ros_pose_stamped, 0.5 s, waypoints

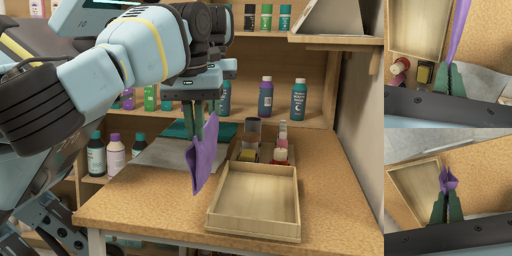R 478 -199 184, 9 8 -99, -100 1 -9, 6. L 481 5 185, 9 -9 -99, -100 1 -9, 4. Base. Camera 620 -892 397, -20 94 -27, 98 22 2
right_pose: {position: {x: 0.4779, y: -0.1994, z: 0.1836}, orientation: {x: -0.703, y: 0.708, z: -0.004, w: 0.058}}
right_gripper: {position: 0.0058}
left_pose: {position: {x: 0.4813, y: 0.0048, z: 0.1847}, orientation: {x: -0.702, y: 0.710, z: -0.064, w: 0.001}}
left_gripper: {position: 0.0042}
base: {forward: 0.0000, left: 0.0000, turn_left: 0.000}

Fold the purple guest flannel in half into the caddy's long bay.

right_pose: {position: {x: 0.5655, y: -0.1988, z: 0.1827}, orientation: {x: -0.702, y: 0.704, z: -0.049, w: 0.099}}
right_gripper: {position: 0.0072}
left_pose: {position: {x: 0.5702, y: 0.0042, z: 0.1845}, orientation: {x: -0.696, y: 0.708, z: -0.112, w: 0.046}}
left_gripper: {position: 0.0016}
base: {forward: -0.0001, left: 0.0000, turn_left: 0.000}
